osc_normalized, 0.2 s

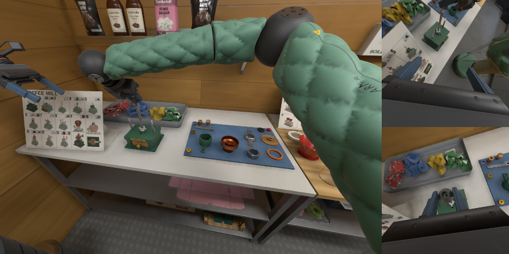R 624 394 259, 67 3 -75, 4 -100 0, 34. L 470 635 312, 19 -67 -72, -89 -42 15, 110. Camera 144 28 486, 80 18 -58, 22 -98 1

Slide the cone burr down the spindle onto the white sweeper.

[-0.010, -0.007, -0.166, 0.000, 0.000, 0.000, 0.59, 0.000, 0.000, 0.000, 0.000, 0.000, 0.000, -1.00]
